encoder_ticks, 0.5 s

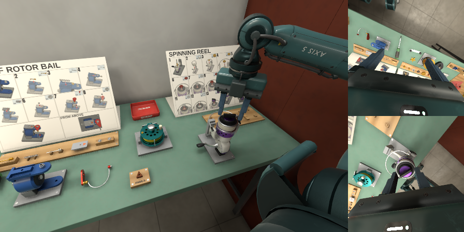R joints 143 81 -123 123 -74 102 97, 328 -354 184, 0 -1 -100, -82 -57 0, 46. L joints -9 132 29 92 133 -102 21, 379 366 354, 0 0 -100, 0 100 0, 110. Torso joints 305. Base. Head -29 38. Camera 105 -42 445, 69 -38 -62, -48 -88 0
3670,2973,650,3452,1211,3212,3147,46,1945,3548,2378,3090,3558,892,2281,110,305,0,0,2048,1719,2483

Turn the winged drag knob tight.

3642,2975,682,3451,1210,3219,2426,46,1945,3548,2378,3088,3558,890,2281,110,304,0,0,2048,1720,2483
